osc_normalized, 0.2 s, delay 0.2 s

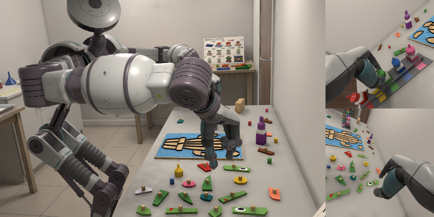R 742 -675 194, 0 0 -100, 62 78 1, 25, tips 21 26 154, 23 89 155, 9 54 93. L 672 204 104, 2 2 -100, -98 19 -2, 10, tips 23 -37 153, 24 -80 154, 9 -55 78. Base. Camera 766 -1417 557, -21 93 -29, 98 20 -8

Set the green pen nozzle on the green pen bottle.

[0.000, 0.000, 0.000, 0.000, 0.000, 0.000, 0.58, 0.000, 0.000, 0.000, 0.000, 0.000, 0.000, 0.000, 0.000, 0.000, 0.004, -0.004, -0.002, 0.004, -0.001, -0.460, 1.00, -0.008, 0.001, 0.001, 0.000, 0.000, 0.000, 0.000, 0.000, 0.000, 0.000, 0.000, 0.000]
